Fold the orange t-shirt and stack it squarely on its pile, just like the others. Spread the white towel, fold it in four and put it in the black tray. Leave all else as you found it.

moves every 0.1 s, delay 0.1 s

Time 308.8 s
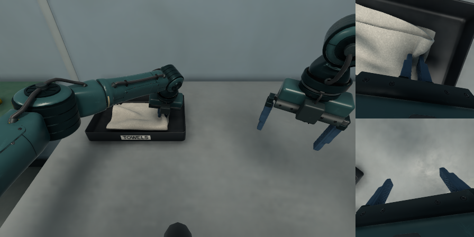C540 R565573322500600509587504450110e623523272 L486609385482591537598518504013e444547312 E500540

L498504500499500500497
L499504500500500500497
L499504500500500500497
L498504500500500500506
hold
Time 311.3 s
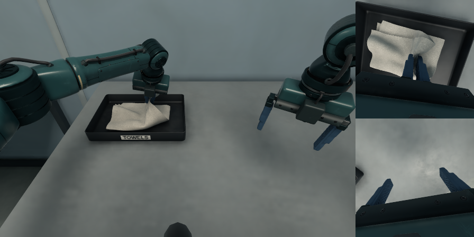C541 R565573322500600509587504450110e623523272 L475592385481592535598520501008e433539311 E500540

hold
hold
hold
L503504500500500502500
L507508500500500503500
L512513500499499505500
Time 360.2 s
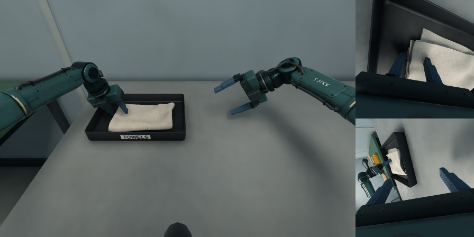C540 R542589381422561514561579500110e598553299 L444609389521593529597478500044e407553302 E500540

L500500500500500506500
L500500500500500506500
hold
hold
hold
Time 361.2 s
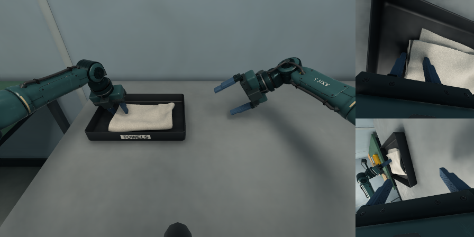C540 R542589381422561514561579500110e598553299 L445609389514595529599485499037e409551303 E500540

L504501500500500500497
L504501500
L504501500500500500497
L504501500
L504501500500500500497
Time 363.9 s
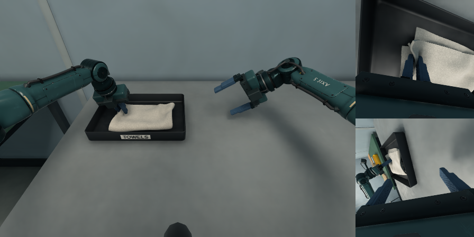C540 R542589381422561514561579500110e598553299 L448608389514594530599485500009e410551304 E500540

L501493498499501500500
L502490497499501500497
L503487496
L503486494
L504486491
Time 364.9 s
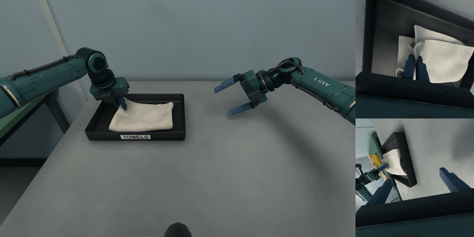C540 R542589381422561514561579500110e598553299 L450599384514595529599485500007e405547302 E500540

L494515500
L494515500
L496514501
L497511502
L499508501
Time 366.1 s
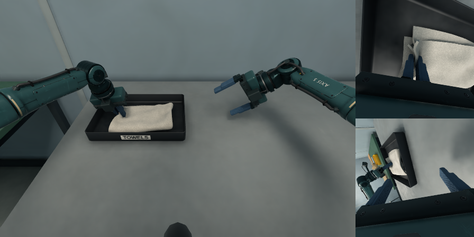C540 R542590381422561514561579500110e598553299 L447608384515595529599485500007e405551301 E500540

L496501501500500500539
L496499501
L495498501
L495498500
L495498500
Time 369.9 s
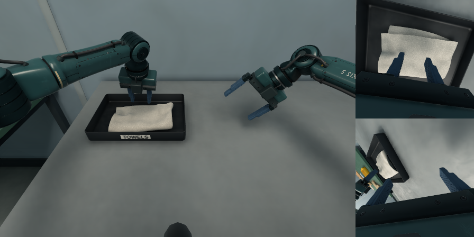C540 R552585368439578513574562474110e611544290 L469590383489595529599512500048e426539310 E500540

R514494478490509488500 L520504499500500506500
R513495478491510489500e508485491 L519505499500500505500
R512496478492512490500e509485489 L518506499500500505500
R511496478493513490500 L517506499500500505500
R511496479494513490500 L516508499500500504500
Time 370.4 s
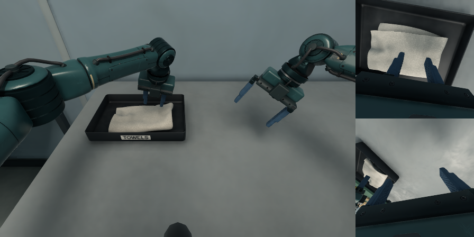C540 R559583356458590509577540451110e616536285 L480593383478593529597523500048e440540312 E500540

R511495479494513490500 L516509500500500504500
R510496479494513490500 L515510500500500504500
R509497479493513490500 L514510499500501504500
R508496480493512490500 L512511499500500504500
R507497482494511491500 L510510500500500504500
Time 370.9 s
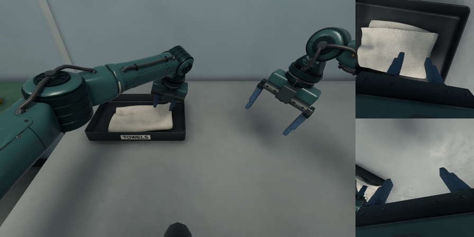C541 R564581345477597506568520429110e619531280 L488597382471591529595530499048e453542311 E500540

R506498484495509492500 L509509500500500504500
R504499488496507494500 L506507500
R502499492498505496500 L504505500501500501500
R501500496499503498500
L501501500
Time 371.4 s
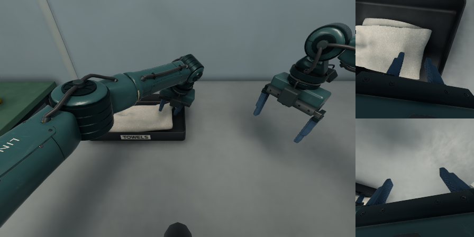C541 R567580337491600501558506418110e620529279 L492602382466590529594535500048e461545310 E500540

hold
hold
L499502500
L498504500
L496506500500500501500
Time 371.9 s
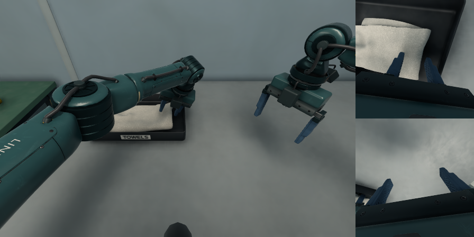C540 R567580337491600500557505418110e620529279 L492602382466590529594535500048e461545310 E500540

L496508499
L497509499
L498509500
L499507500
L500505500
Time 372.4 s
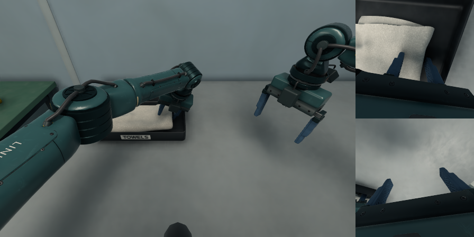C541 R567580337491600500557505418110e620529279 L491607382465589529593536500048e460547310 E500540

hold
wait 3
L501501500
L500502500
L500502500
L500502500
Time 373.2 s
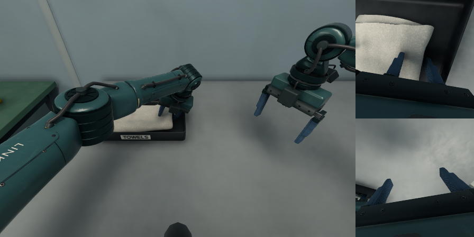C541 R567580337491600500557505418110e620529279 L491608382466589529593536500048e461548310 E500540

hold
L500503500
hold
L499502500
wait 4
L499502500500500501497
L498502500
L497503500
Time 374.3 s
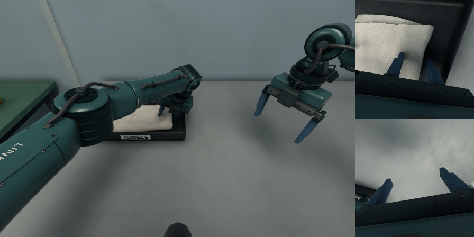C540 R567580337491600500557505418110e620529279 L491608382466589529593536500048e460548310 E500540

L496503500499500500497
hold
L496503501500500501497
L495503500
L495503500500500501497
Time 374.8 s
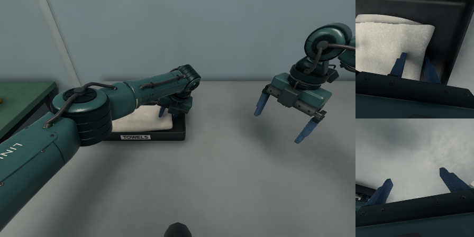C540 R567580337491600500557506418110e620529279 L490608382466589529593536499039e460549310 E500540

L494503500
L495503501500499500497
hold
L497502501500500501497
hold
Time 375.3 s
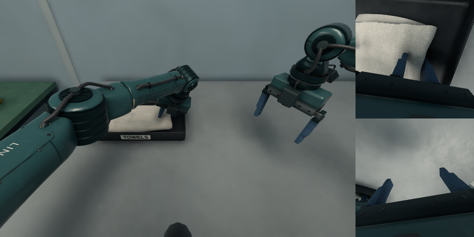C540 R567579337491600500557506418110e620529280 L489609382466590529594535500034e458549310 E500540

L498502500500500501497
hold
hold
hold
L499502500500500500497
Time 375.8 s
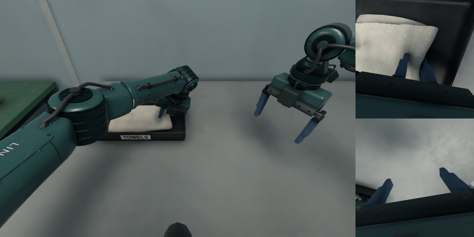C540 R567579337491600500557505418110e620529279 L488609382466589529593536499028e458549310 E500540

L498502500500500500508
L498502500500500500497
hold
L498503501500500500497
L497503500
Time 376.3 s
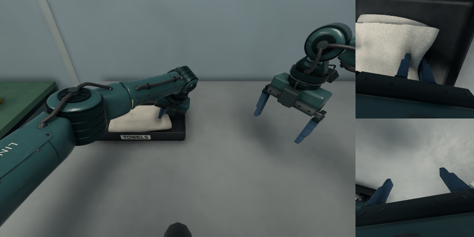C540 R567579337491600500557505418110e620529279 L488609382465589529593537500021e457549311 E500540

L497503500499500500497
L497503501
hold
hold
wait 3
L498503500500500499495
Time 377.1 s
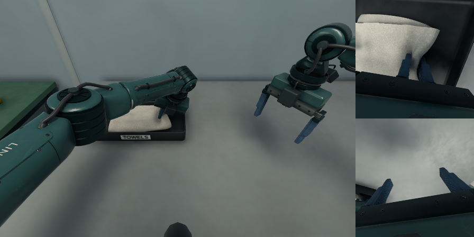C540 R567579337491600500557506418110e620529280 L487609382465589529593537499019e457549311 E500540

hold
L498503501500500500495
hold
hold
L497497501500500499500
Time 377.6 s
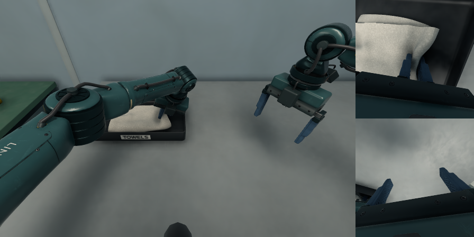C540 R567579337491600500557506418110e620529280 L487609382465589529593536499016e456549311 E500540

L495491501499499498495
L491484502499499497500
L490479502499500496500
R500499500 L488475502499500495496
L486474502499499495496
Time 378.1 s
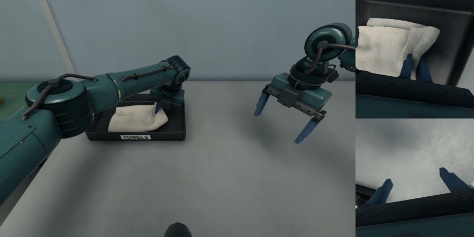C541 R567579337491600500557505418110e620529279 L483602383470591528595532500014e451546312 E500540

L484474502499499495505
L483474501499500495500
L482474501500500494505
L482475502500500494500e476487498
L482477502499500496500e482486497
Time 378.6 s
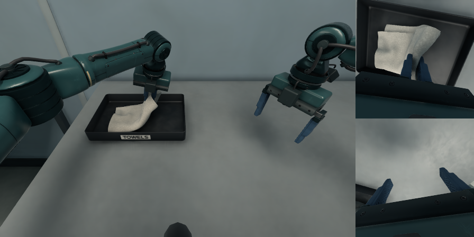C541 R567579337491600500557505418110e620529279 L475588384479594527598522500013e438539312 E500540

L482477502499500496500
L480477501500500496500
L479477501500500496500
L479478501500500497500
L479478502500500497500
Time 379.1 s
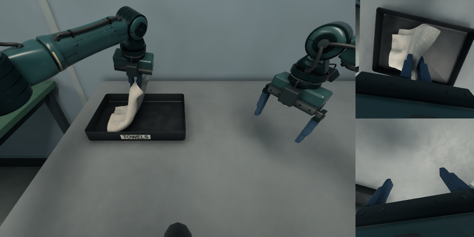C540 R567579337491600500557505418110e620529279 L464576384486596526599515500013e428533310 E500540

L478478502500500496500
L478478502500500496505
L479478501501500497500
L480478501501500497500
L480477501501500497500
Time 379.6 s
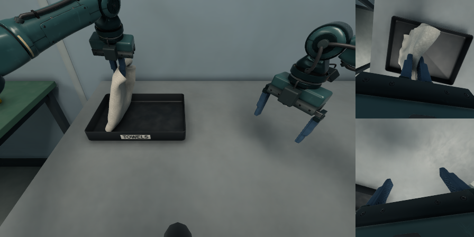C541 R567579337491600500557505418110e620529279 L453564385491596526600509500012e420529308 E500540

L480478501501500497500
L482481501501500498500
L485483501500500498500
L489488501500500498500
L492491500
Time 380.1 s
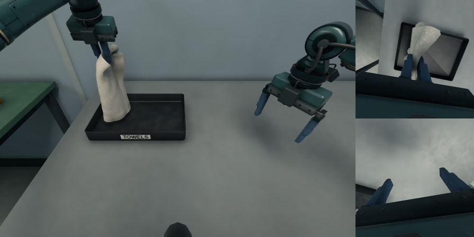C541 R567579337491600500557505418110e620529279 L444554386496596527600504500012e416525305 E500540

L495495500
hold
hold
hold
hold
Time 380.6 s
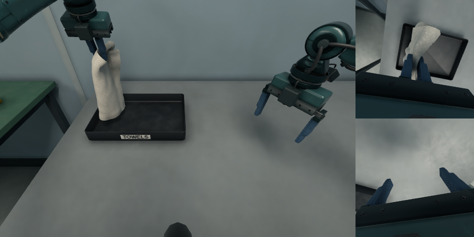C541 R567579337491600500557505418110e620529279 L442552386496596527600504500012e415524305 E500540

hold
hold
hold
hold
hold
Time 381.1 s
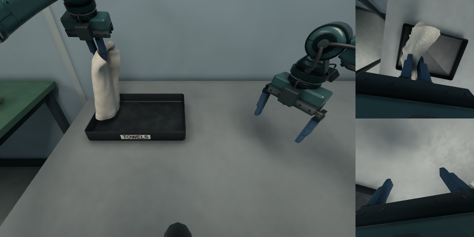C541 R567579337491600500557505418110e620529279 L442552386496596527600504500012e416524305 E500540

hold
hold
hold
hold
hold
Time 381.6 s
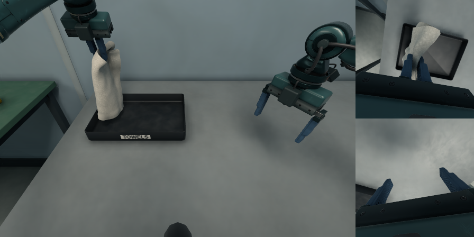C541 R567579337491600500557505418110e620529279 L442552386496596527600504500012e416524305 E500540

hold
hold
hold
L501497494e493495496
L501494488e487495493
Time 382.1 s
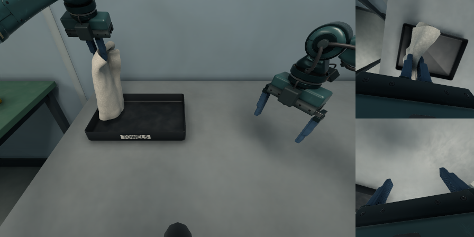C541 R567579337491600500557505418110e620529279 L442552386496596527600504500012e416524305 E500540

L501490481500501500500
L501488477
L502487474
L502489471
L502492469
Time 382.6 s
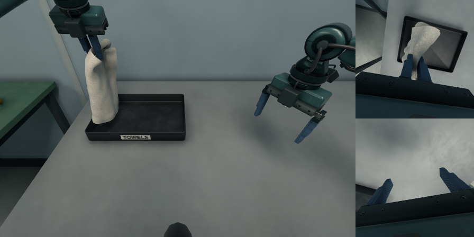C541 R567579337491600500557505418110e620529279 L443547374496596528600504500012e407522301 E500540

L501494469
L501497468499501499500
L500499467
L500501465
L500502464499500500500e482500485
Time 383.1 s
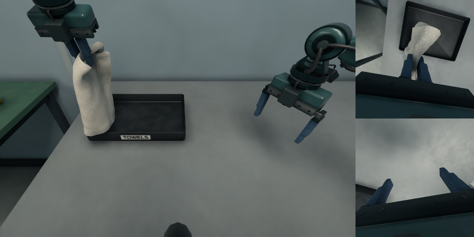C541 R567579337491600500557505418110e620529279 L443545357497596528600503499012e396523294 E500540

L500502464
L500502464
L501503466e485496483
L501504468498500500500e487493483
L501504472e489497486
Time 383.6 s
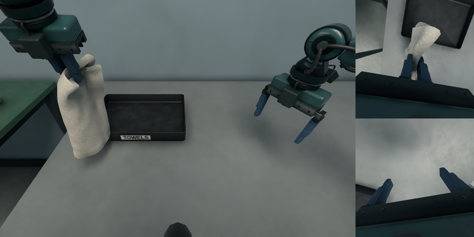C541 R567580337491600500557505418110e620529279 L443547339497596528600503499012e387524285 E500540

L500505476
L501509480
L504515483
L509523486499500501500
L512529489
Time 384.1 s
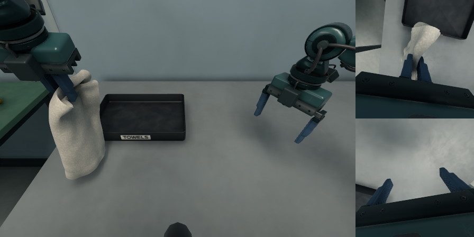C540 R567579337491600500557505418110e620529279 L444552328497596527600503500012e383524280 E500540

L514531493500500501500
L515528496500500501500
L518525499500500502500
L520523501500500503500e514502517
L522522502e517501518
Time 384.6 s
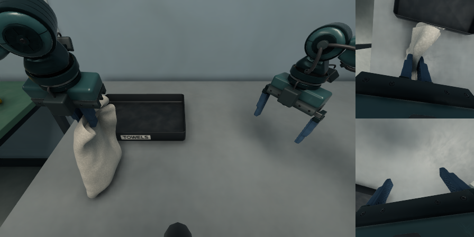C541 R567579337491600500557505418110e620529279 L452567325494596526600507500012e385528284 E500540

L523521503500501502500
L525520504500501502500
L527519504500500503500
L527519504500500503500
L527518504500500502500
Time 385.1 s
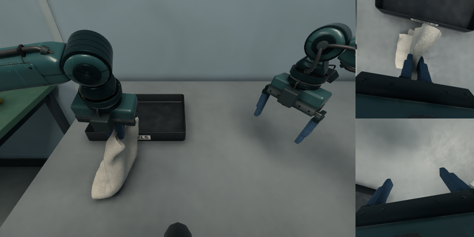C541 R567580337491600500557505418110e620529279 L465578327489596526599511499012e396530295 E500540

L527517504500500502500
L527515504
L529514504500500502500
L530513504
L531512504501500501500
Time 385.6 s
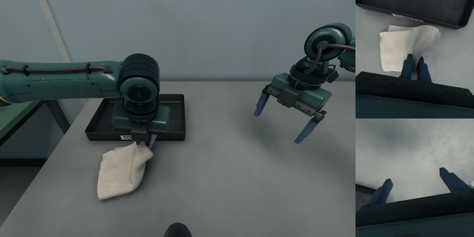C541 R567580337491600500557505418110e620529279 L480587329486596525599515500012e411533305 E500540

L531512505501501501500e532502511
L529512504
L527513503500500501500
L524515500500500502500
L520518496500500502500
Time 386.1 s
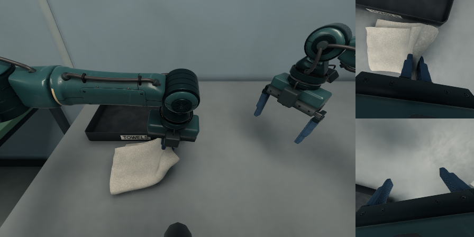C541 R567580337491600500557505418110e620529279 L496594330484595526599517499012e427536310 E500540

L516521489500500503500
L513523484500500504500
L510521483500500506500
L507517485500500508500
L504513489500500507500
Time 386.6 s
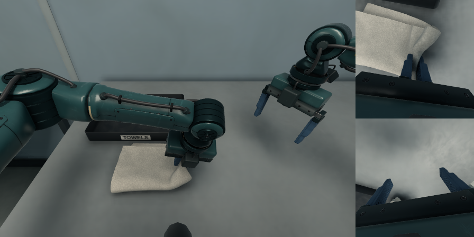C541 R567580337491600500557505418110e620529279 L503604324477594526597524499012e440541312 E500540

L503509492500500505505
L501505496500500503500
hold
L500500500
hold
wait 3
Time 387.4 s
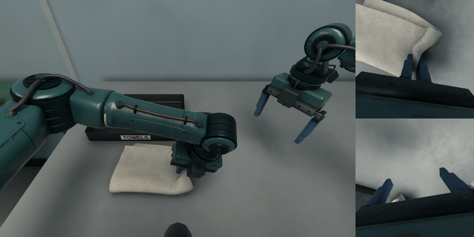C541 R567580337491600500557505418110e620529279 L504608321471592526595530499012e446543312 E500540

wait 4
L502500500500500501540
L504499500500500500540
L505499500500500500533
L505499500
L505498500500500499500
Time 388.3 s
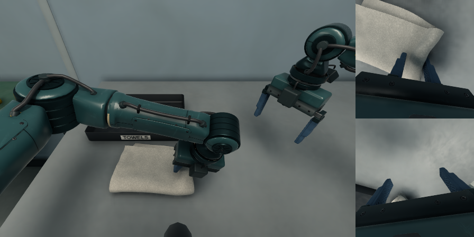C541 R567580337491600500557505418110e620529279 L506607321471592526595531500043e447543312 E500540

L506498500
L505499500
L505499500
L503499500
hold
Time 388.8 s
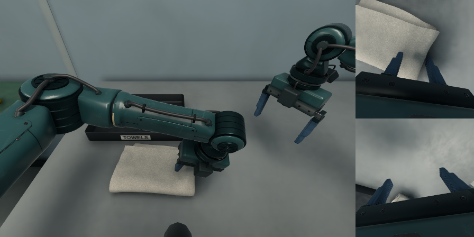C541 R567580337491600500557505418110e620529279 L508607321472592526596530500054e449543312 E500540

hold
L500491500500500498500
L500482501499499497500
L498477502499497496500
L497475503499495495500
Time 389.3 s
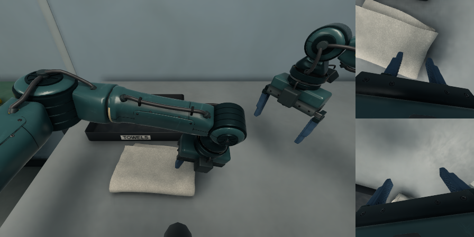C540 R567580337491600500557505418110e620529279 L508602321474593525596527500054e448542312 E500540

L494477504499490494500
L490480505499486494500
L484482507499484494500e477492499
L479483508499484493500e473492498
L476485509499484493500
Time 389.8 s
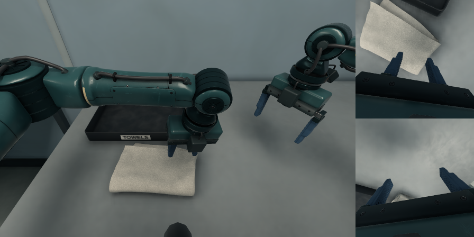C541 R567579337491600500557505418110e620529279 L503590324480596519596516521054e439537312 E500540

L474487509499485494500
L472489509499485494500
L471490509499484494500
L472492510499484494500
L473493509498484494500
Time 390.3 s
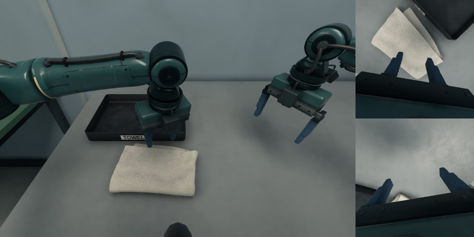C541 R567580337491600500557505418110e620529279 L488584329488598512588505548054e423536309 E500540

L476495508498484495500
L478496508499484496500
L480497507499484497500
L481497506498483498500
L481497506497483498500
